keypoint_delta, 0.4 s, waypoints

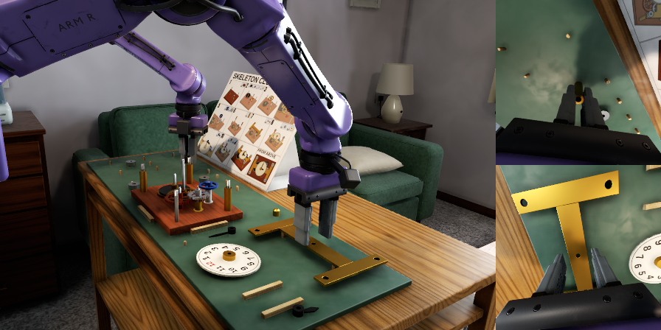R 127 336 678, 0 100 0, -84 0 -54, 44. L -153 330 1102, -1 100 0, 98 1 -21, 14. Base. Camera 1179, 1 30 95, 100 -3 0

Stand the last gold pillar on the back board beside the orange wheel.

R501518500 L503432429490499505517500492 B500500500
